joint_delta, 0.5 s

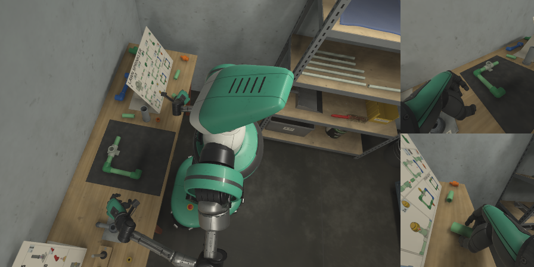R joints -22 13 -3 108 -42 -91 134, 283 -417 15, 34 -34 -87, -44 -88 17, 17, tips 16 24 124, 15 69 125, 6 44 73, -10 40 66, -21 39 59. L joints -22 52 8 116 82 -47 -3, 385 255 150, -5 -50 -87, -97 24 -8, 23, tips 15 -20 124, 15 -74 125, 7 -43 74, -10 -40 66, -21 -39 59. Torso joints 360. Base. Camera 80 409 1305, 2 -43 -90, -98 -17 7

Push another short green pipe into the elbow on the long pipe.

R503498498493494497504494t499502500i500493500m500500501r500500501l500500501 L501500499500499500501501t500500500i500500500m500500500r500500500l501500500 B500500500
